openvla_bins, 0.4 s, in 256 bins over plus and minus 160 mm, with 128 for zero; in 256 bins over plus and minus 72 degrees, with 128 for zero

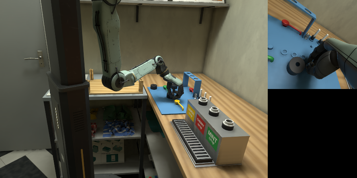R 270 46 1237, 2 93 36, 98 6 -20, 13, tips 19 38 148, 31 70 150, 8 70 149, -13 49 77. Base. Camera 533, 3 -93 -37

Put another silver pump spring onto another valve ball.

130 105 114 128 128 128 0 128 129 128 128 126 128 128 127 128 128 128 124 128 128 128
